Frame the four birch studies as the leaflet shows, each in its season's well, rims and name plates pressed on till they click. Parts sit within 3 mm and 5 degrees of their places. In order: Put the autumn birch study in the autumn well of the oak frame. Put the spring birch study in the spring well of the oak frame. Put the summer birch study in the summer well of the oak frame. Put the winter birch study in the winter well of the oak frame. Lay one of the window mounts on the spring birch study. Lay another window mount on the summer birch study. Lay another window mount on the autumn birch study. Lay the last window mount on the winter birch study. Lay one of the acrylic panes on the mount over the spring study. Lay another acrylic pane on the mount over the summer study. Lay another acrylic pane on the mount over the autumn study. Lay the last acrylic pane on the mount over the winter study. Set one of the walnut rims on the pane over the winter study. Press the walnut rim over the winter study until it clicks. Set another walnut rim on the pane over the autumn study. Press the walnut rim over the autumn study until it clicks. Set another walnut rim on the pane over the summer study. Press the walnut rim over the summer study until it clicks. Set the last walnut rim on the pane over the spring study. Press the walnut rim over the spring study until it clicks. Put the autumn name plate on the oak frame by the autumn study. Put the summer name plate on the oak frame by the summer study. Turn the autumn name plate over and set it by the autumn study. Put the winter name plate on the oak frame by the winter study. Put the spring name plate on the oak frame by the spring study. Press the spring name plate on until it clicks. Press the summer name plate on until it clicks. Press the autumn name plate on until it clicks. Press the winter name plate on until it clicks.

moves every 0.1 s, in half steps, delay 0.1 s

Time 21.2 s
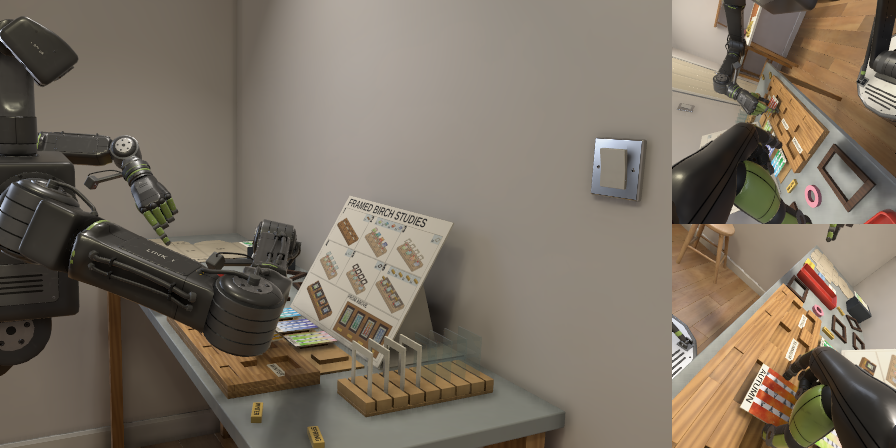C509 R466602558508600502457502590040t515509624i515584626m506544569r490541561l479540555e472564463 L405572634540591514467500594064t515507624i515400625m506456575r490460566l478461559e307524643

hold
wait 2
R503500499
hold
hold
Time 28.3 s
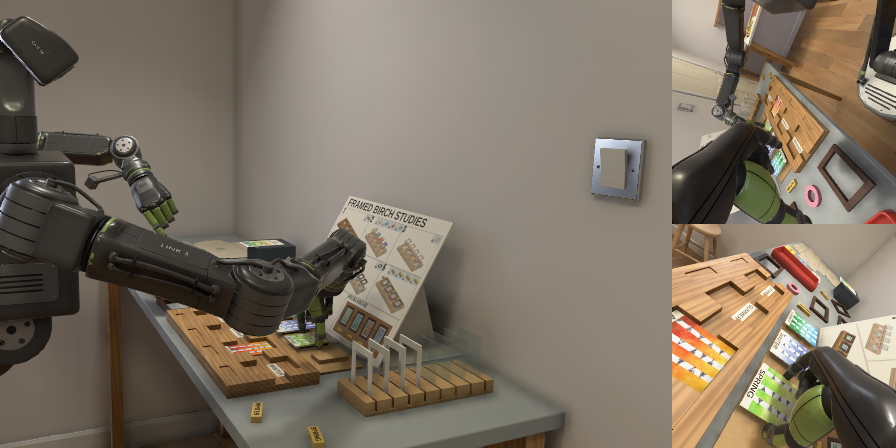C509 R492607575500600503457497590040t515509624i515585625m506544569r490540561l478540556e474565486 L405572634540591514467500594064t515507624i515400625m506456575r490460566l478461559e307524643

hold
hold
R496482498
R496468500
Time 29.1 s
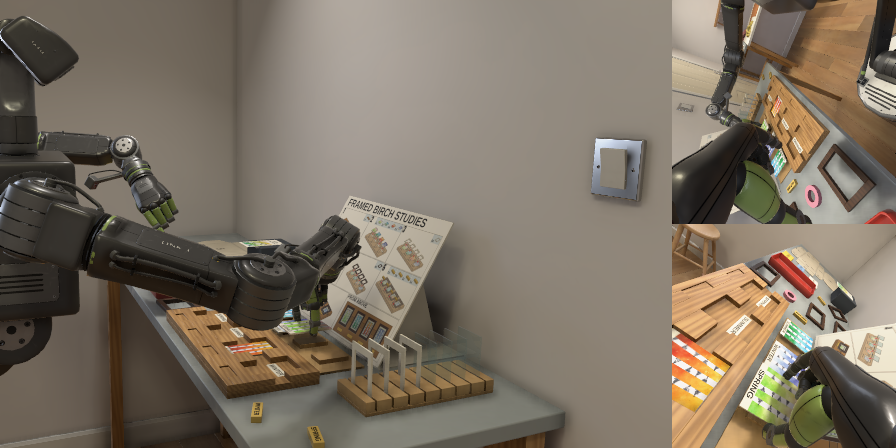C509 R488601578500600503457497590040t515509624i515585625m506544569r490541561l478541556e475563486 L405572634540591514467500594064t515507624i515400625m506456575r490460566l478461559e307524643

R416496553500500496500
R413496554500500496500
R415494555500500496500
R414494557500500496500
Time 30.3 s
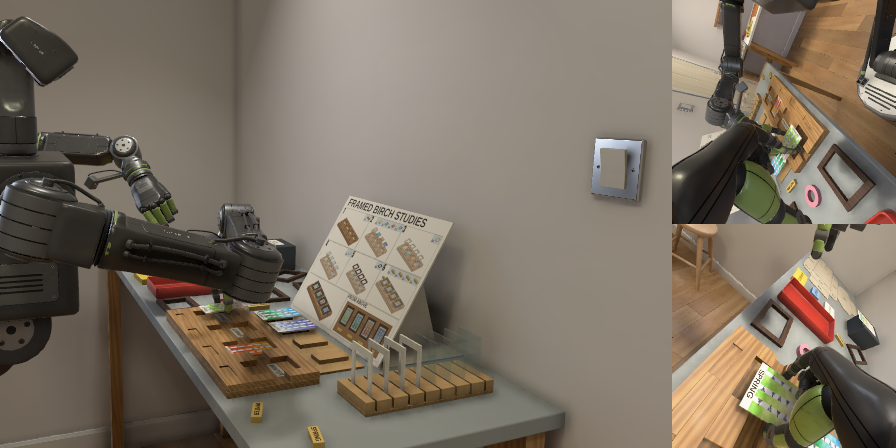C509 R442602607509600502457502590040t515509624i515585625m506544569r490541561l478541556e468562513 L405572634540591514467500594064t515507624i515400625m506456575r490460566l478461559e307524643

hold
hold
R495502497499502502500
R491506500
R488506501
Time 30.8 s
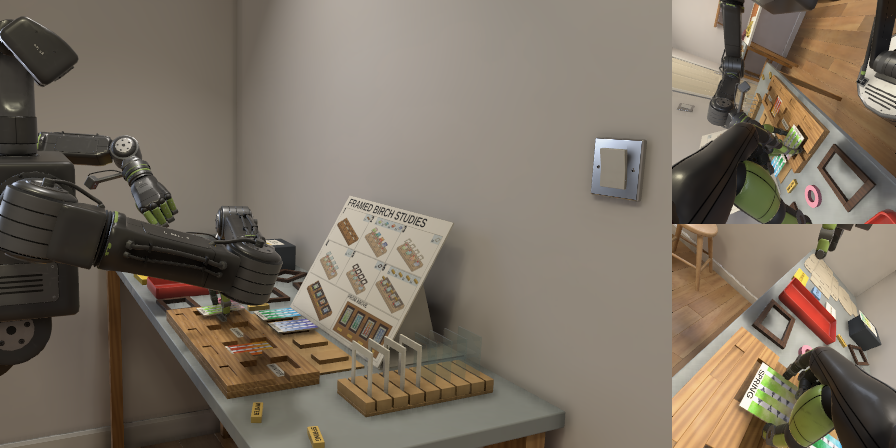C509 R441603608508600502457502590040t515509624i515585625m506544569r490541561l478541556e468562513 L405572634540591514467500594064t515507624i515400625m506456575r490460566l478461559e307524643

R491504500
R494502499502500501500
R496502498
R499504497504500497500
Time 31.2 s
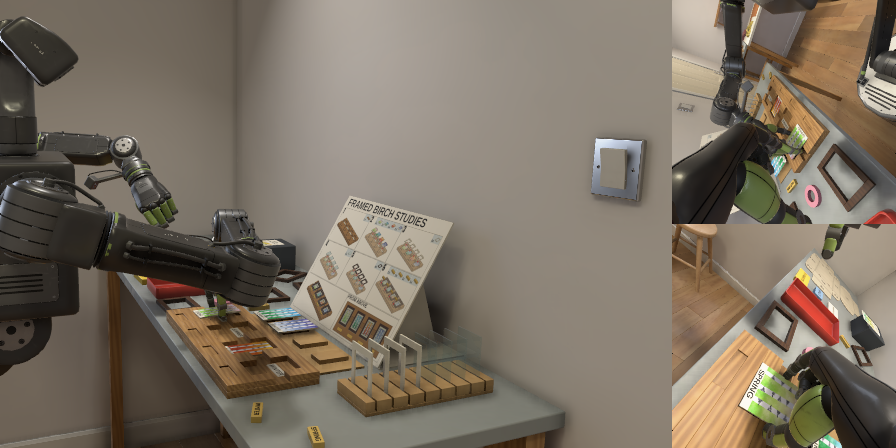C509 R439605608507600502457502590040t515509624i515585625m506544569r490541561l478541556e467563514 L405572634540591514467500594064t515507624i515400625m506456575r490460566l478461559e307524643

R497506496506500496500
hold
Rt501503500i500497500
Rt500501500i500499500
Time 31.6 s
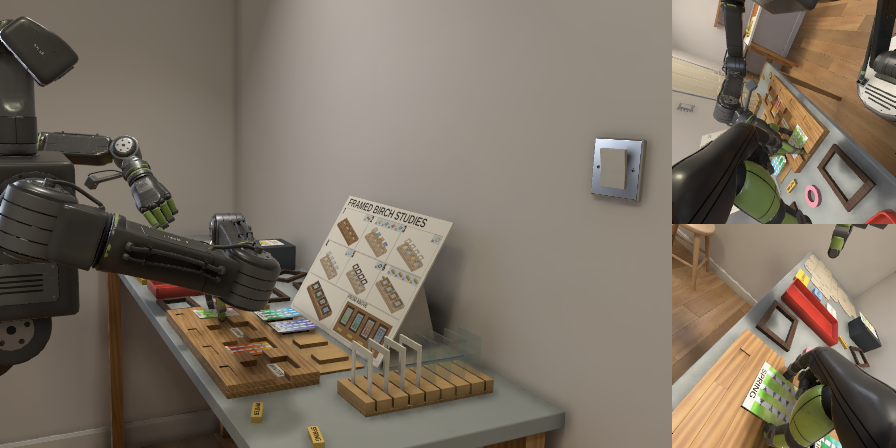C509 R439606608509600504458500591040t515509624i515585625m506544569r490541561l478541556e467565512 L405572634540591514467500594064t515507624i515400625m506456575r490460566l478461559e307524643

Rt500499500i500501500
Rt500497500i500503500
Rt500496500i500504500
R499498497501500498500
Rm500500503r500500502l500500501
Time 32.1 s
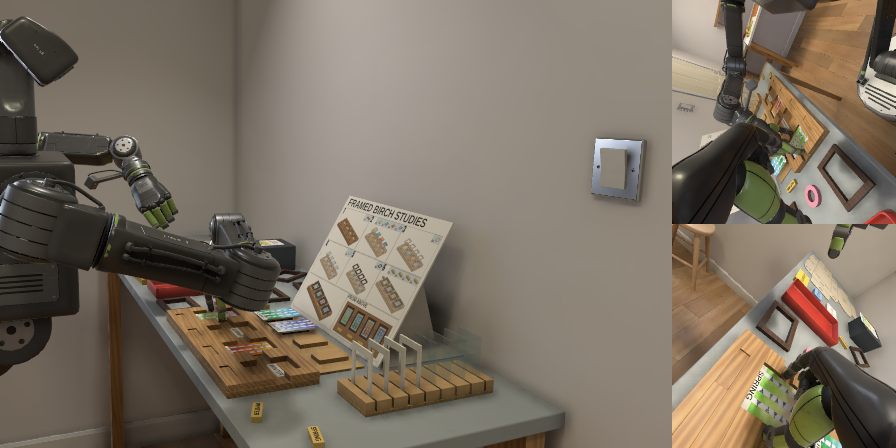C509 R439606608509600504458500591044t514507624i515588625m506544569r490541561l478541556e467565513 L405572634540591514467500594064t515507624i515400625m506456575r490460566l478461559e307524643

R501498498t501498500m500500504l501499503
Rm500500504
Rm500500503r500500502l501499502
Rr500500502
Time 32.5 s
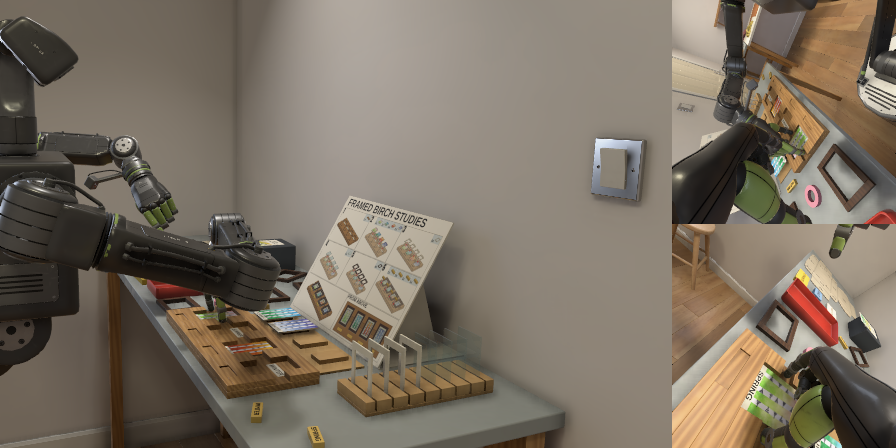C509 R439606608510599505458500591048t515504624i515590625m506543573r490541563l479540558e467565512 L405572634540591514467500594064t515507624i515400625m506456575r490460566l478461559e307524643

Rr500500502l500500501
Rr500500502l500500501
R499496497
R501486498
R503472499t500497500i500503500
R515464500499500502500
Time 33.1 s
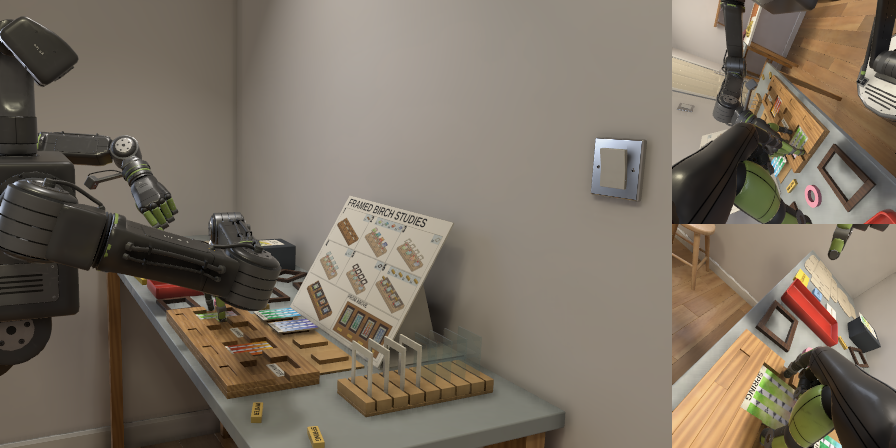C509 R439605608510599505458500591048t515504624i515590625m506543574r490540566l479539560e467564513 L405572634540591514467500594064t515507624i515400625m506456575r490460566l478461559e307524643

R533464504498498504500
R558474512499498506500
R576486516500500509500
R587494516498500510500
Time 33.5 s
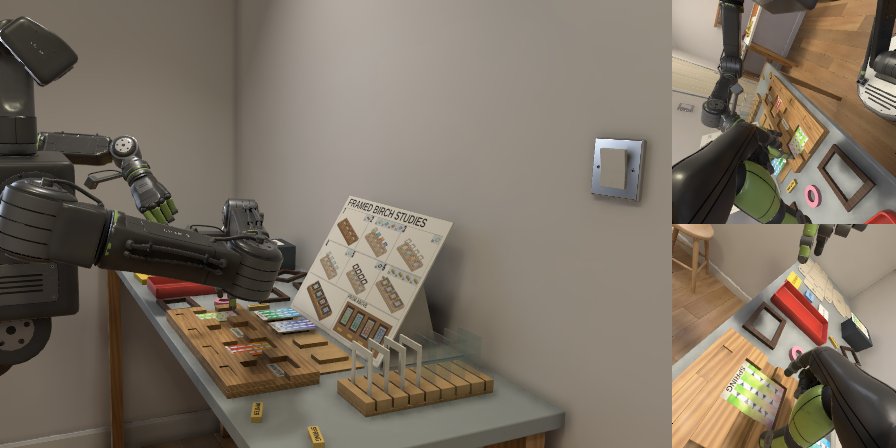C509 R447598610507600504457499590052t515501624i515592625m506543574r490540566l479539560e468561513 L405572634540591514467500594064t515507624i515400625m506456575r490460566l478461559e307524643

R587498516498498508500
R575502515500498504500
R560508513501500503500e490484526
R545508508e495476520
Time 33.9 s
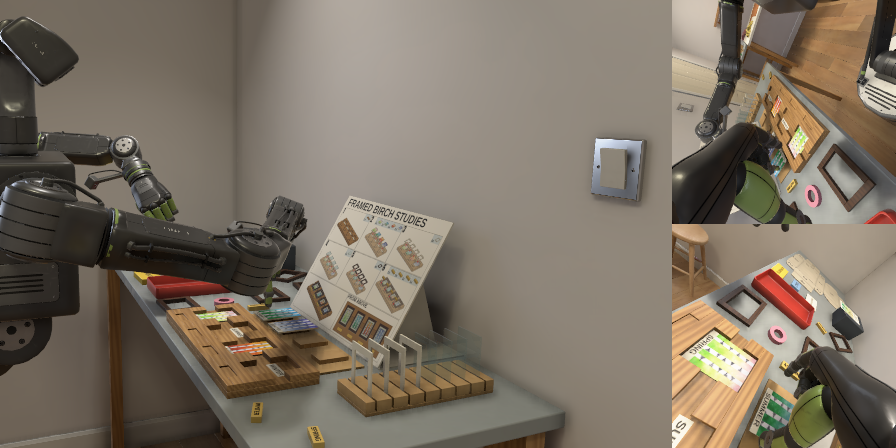C509 R465598614500600503456497590052t515501624i515592625m506543574r490540566l479539560e466559518 L405572634540591514467500594064t515507624i515400625m506456575r490460566l478461559e307524643

R531506504e497478516
R515502500e498488510
R505500498
R499498497500500500500
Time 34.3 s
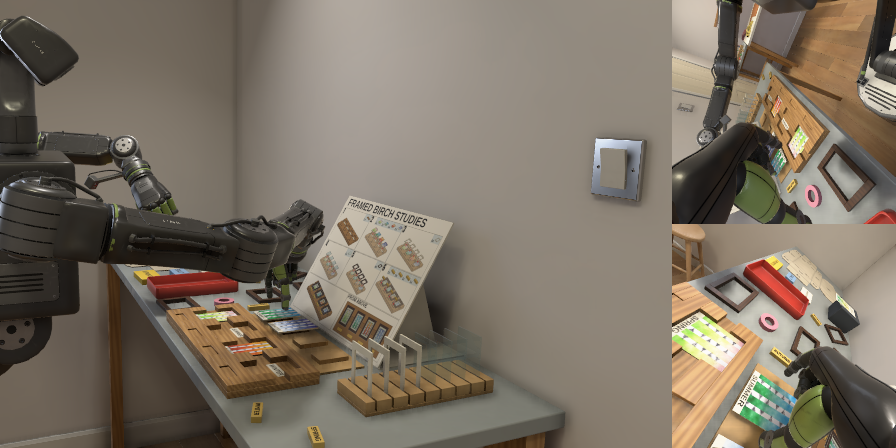C509 R472600615500600503456497590052t515501624i515592625m506543574r490540566l479539560e466555521 L405572634540591514467500594064t515507624i515400625m506456575r490460566l478461559e307523643

R499498497
hold
R499500497
R499506497
R498514499e499496506
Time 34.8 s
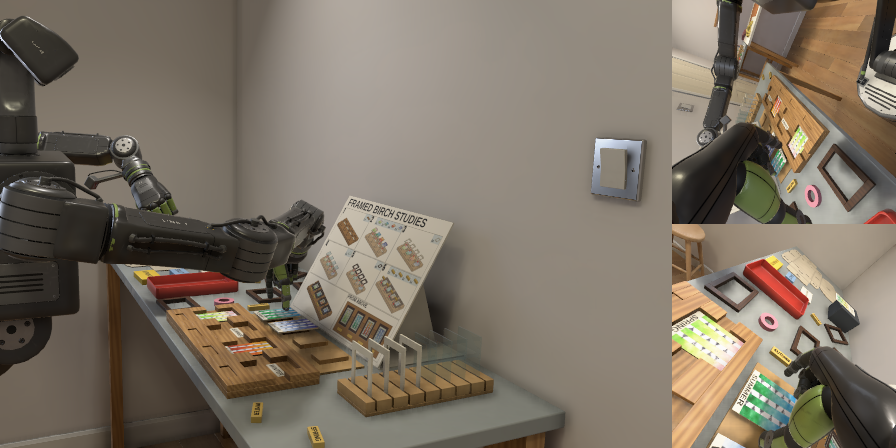C509 R472600615500600503456497590052t515501624i515592625m506543574r490540566l479539560e465555521 L405572634540591514466500594064t515507624i515400625m506456575r490460566l478461559e307523643

R498522499500502500500e500494504
R501524498500502500500e498500504
R501522498e497500505
R499516497e497500505
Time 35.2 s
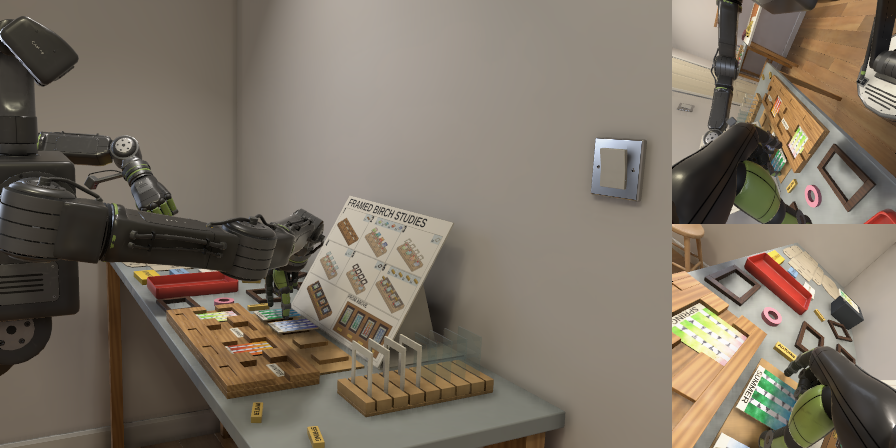C509 R472606616500600503457497590052t515501624i515592625m506543574r490540566l479539560e465555522 L405572634540591514467500594064t515507624i515400625m506456575r490460566l478461559e307524643

R499506497500500500500
hold
hold
Rt500506500i500494500
Rt500502500i500498500
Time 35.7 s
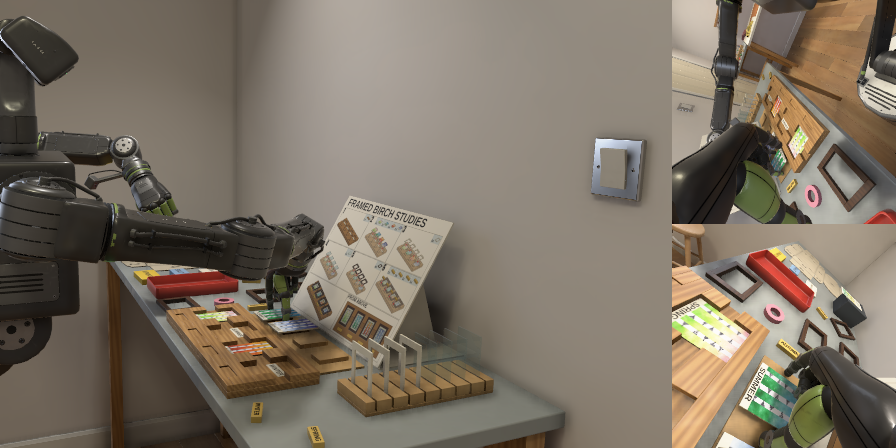C509 R472608616499600502457498590052t515501624i515592625m506543574r490540566l479539560e465555522 L405572634540591514467500594064t515507624i515400625m506456575r490460566l478461559e307524643

Rt500505500i500496500m500500498r500500498l500500498
R499498497t500504500i500495500m500500501r500499500l501500500
Ri500495500m500500501r500500501
Rt500504500i500495500r500500501l500500501
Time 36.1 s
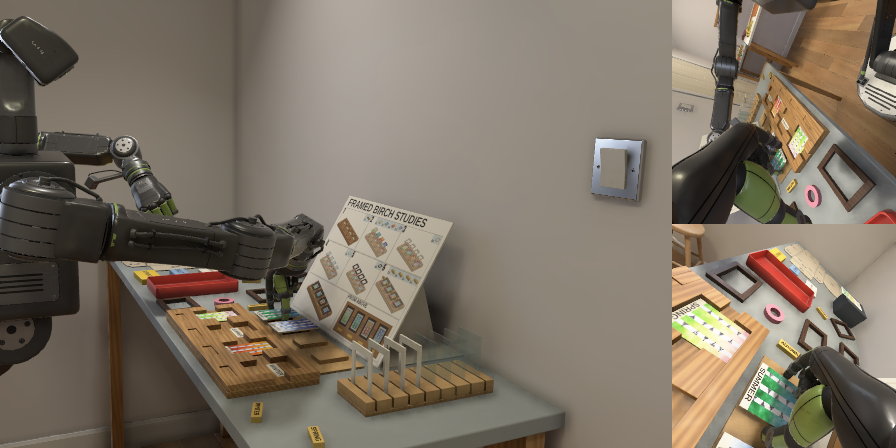C509 R472608616499600502457498590043t515507624i515586625m506543574r490540565l479539559e465555522 L405572634540591514467500594064t515507624i515400625m506456575r490460566l478461559e307524643

Rt500504500
Rt500503500i500497500m500500499r500500499l500500499
Rt500503500i500496500m500500497r500500497l501500498
Rt500504500i500495500l501500497
Rm500500497r500500497
Rm500500497l500500498
hold
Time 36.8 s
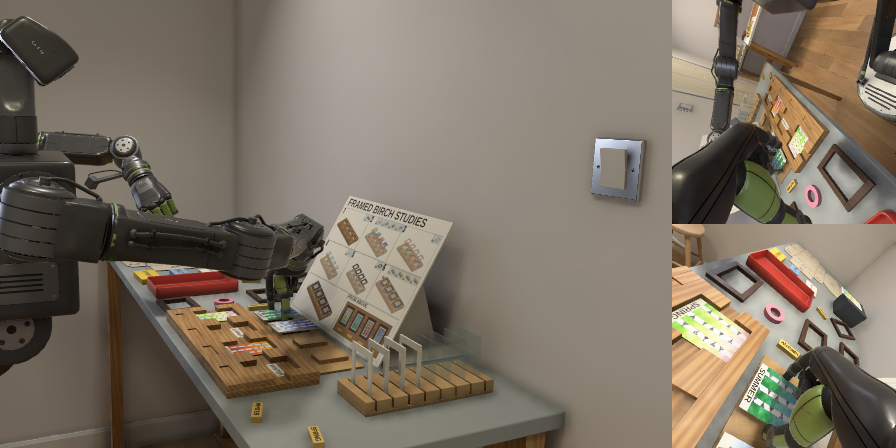C509 R472608616499600502457498590040t515508624i515584625m506543571r490540563l479539557e465555522 L405572634540591514467500594064t515507624i515400625m506456575r490460566l478461559e307524643

R499496497m500500498r500501498l500501499
R499484497
R498470495
R487464481503500499500
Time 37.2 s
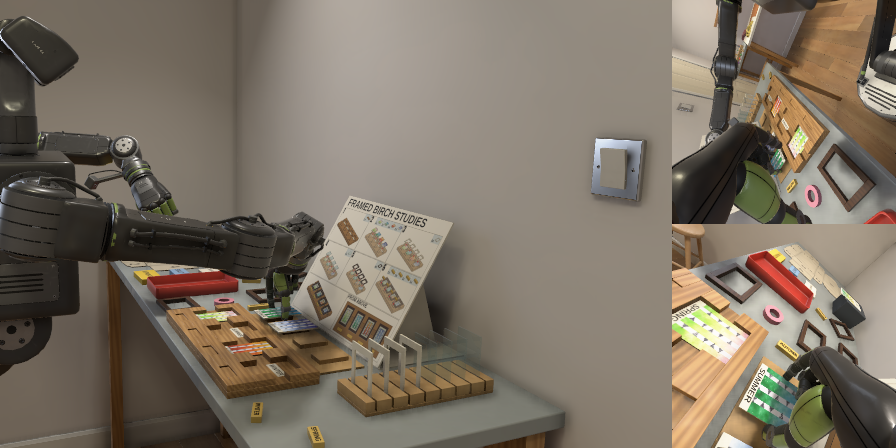C509 R472606616499600502457498590040t515508624i515584625m506543568r490541561l479540555e465555522 L405572634540591514467500594064t515507624i515400625m506456575r490460566l478461559e307524643

R475466464
R461476442504500497500
R449486425506500496500e539490412
R444492417508500497500e534488408
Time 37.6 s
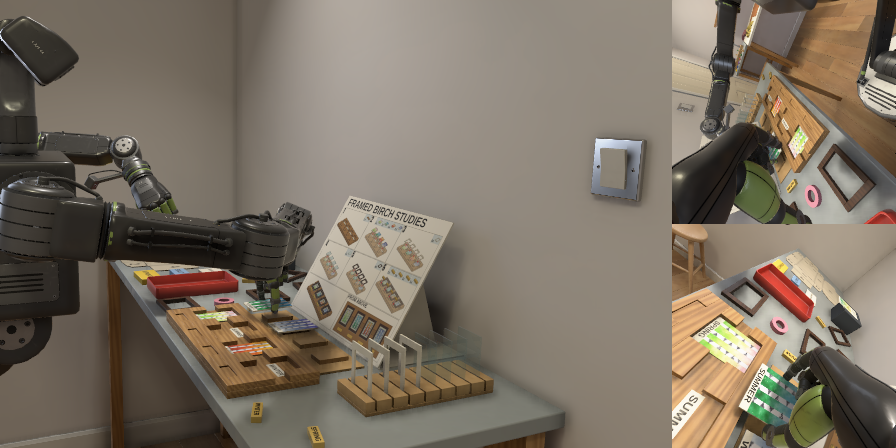C509 R466600607502600505457496590040t515508624i515584625m506543568r490541561l479540555e471552511 L405572634540591514467500594064t515507624i515400625m506456575r490460566l478461559e307524643

R445494419505498498500
R451500429505498498500
R461506442
R474514457
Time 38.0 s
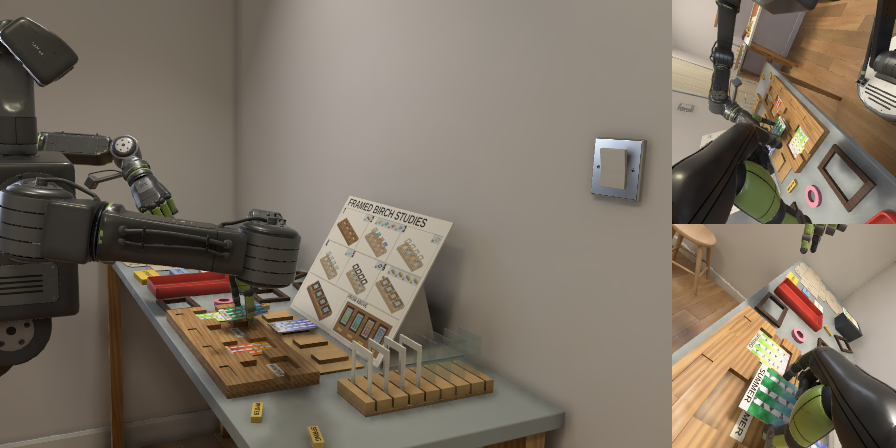C509 R455600590504599510456493590040t515508624i515584625m506543568r490541561l479540555e477551492 L405572634540590514466500594064t515507624i515400625m506456575r490460566l478461559e307524643

R487516472
R494512484500500500500
hold
hold
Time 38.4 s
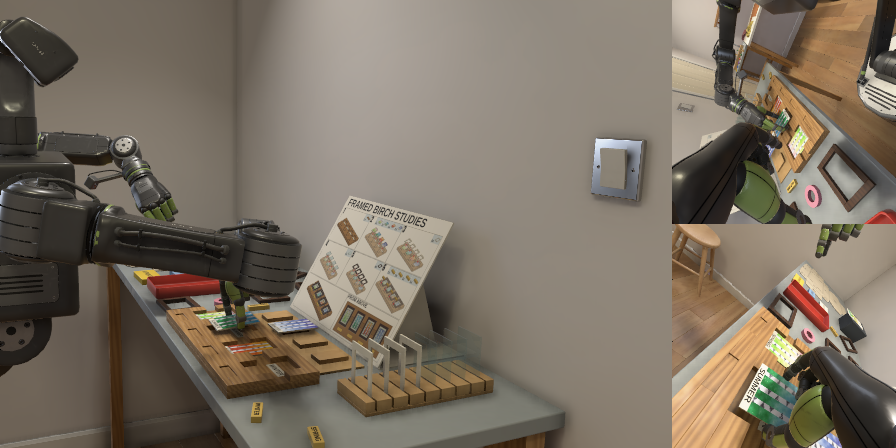C509 R452603585504599510456493590040t515508624i515584625m506543568r490541561l479540555e477552486 L405572634540591514467500594064t515507624i515400625m506456575r490460566l478461559e307524643

hold
R500500496499500502500
R497504492
R498508490
R498506490
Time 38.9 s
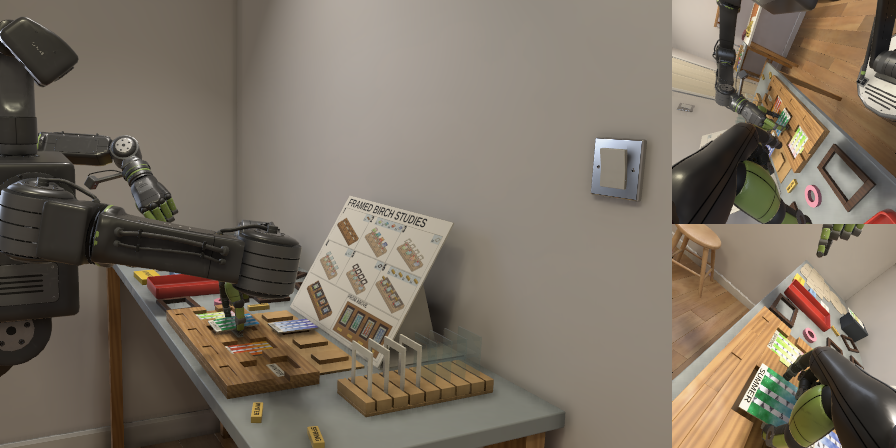C509 R452604585503599510456493590040t515508624i515584625m506543568r490541561l479540555e477553486 L405572634540591514467500594064t515507624i515400625m506456575r490460566l478461559e307524643

R497504492
hold
R497504496500500496500
R496506498500500491500
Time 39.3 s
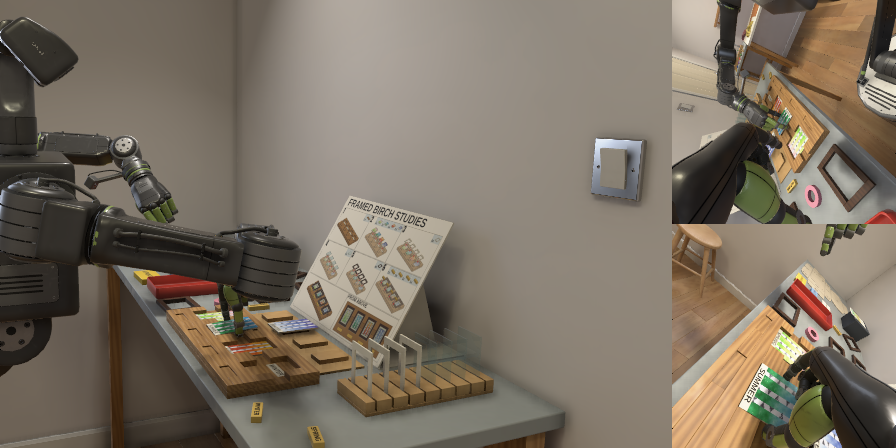C509 R451605584504599509457493590040t515508624i515584625m506543568r490541561l479540555e477553485 L405572634540591514467500594064t515507624i515400625m506456575r490460566l478461559e307524643

hold
Rt500503500i500497500
Rt500501500i500499500
Rt500499500i500501500
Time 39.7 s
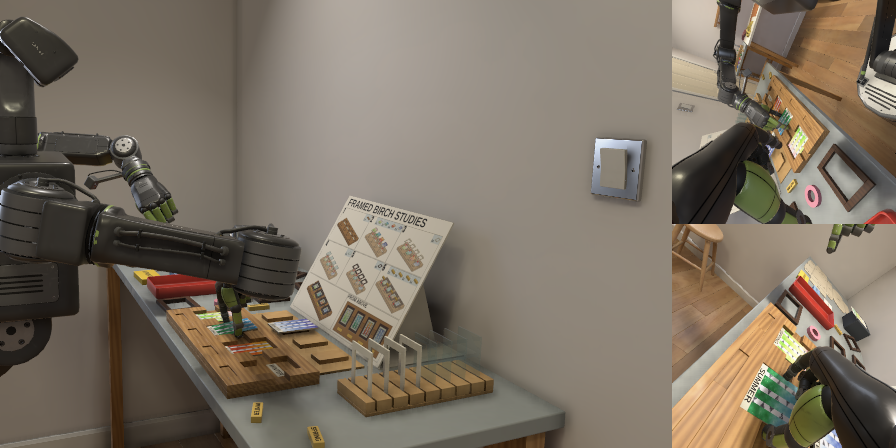C509 R451606584507599509456495590041t515508624i515584625m506543568r490541561l479540555e477553485 L405572634540591514467500594064t515507624i515400625m506456575r490460566l478461559e307524643

Rt500497500i500503500
Rt500496500i500504500
hold
Ri500503500m500500503r500500502l500500502
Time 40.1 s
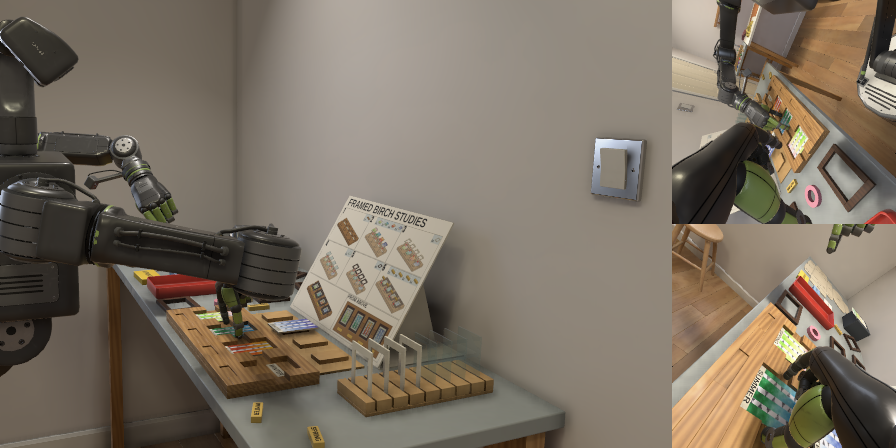C509 R451606584507599509456495590046t515505624i515588625m506543568r490541561l479540555e477553485 L405572634540591514467500594064t515507624i515400625m506456575r490460566l478461559e307524643

Rm500500504
Rm500500504r500500502
Rm500500503r500500502l500500501
Rr500500502l500500501
Rr500500502
